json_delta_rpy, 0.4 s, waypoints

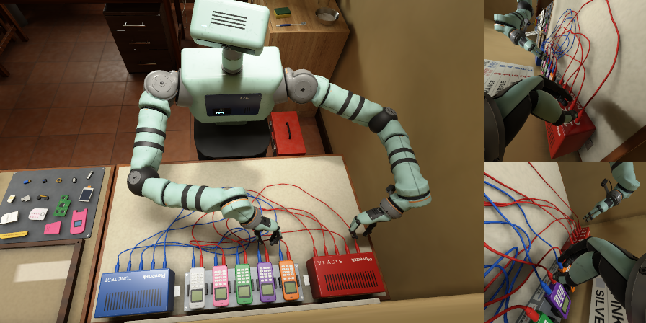R 554 75 90, 43 -1 -90, 0 100 0, 19, tips 13 24 105, 20 55 105, 6 54 105. L 555 372 91, 43 -1 -90, 1 100 -1, 18, tips 13 -24 104, 20 -55 106, 5 -55 105. Base. Camera 740 -46 892, -51 8 -86, 9 100 4

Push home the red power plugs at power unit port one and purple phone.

{"right": {"position": {"x": -67.3, "y": 0.6, "z": 50.5}, "rotation": {"roll": 0.0, "pitch": 25.3, "yaw": 0.0}, "grip": 0.22, "thumb": {"thumb_x": -0.1, "thumb_y": 0.4, "thumb_z": 0.0}, "index": {"index_x": 0.2, "index_y": 0.5, "index_z": 0.2}, "middle": {"middle_x": 0.0, "middle_y": -0.1, "middle_z": -0.1}}, "left": {"position": {"x": -66.8, "y": 0.2, "z": 50.9}, "rotation": {"roll": 0.4, "pitch": 25.5, "yaw": 0.1}, "thumb": {"thumb_x": -0.1, "thumb_y": 0.9, "thumb_z": 0.5}, "index": {"index_x": -0.1, "index_y": -0.7, "index_z": -0.2}, "middle": {"middle_x": -0.1, "middle_y": -0.5, "middle_z": 0.1}}, "base": {"forward": 0.2, "left": 0.1, "turn_left": 0.0}}
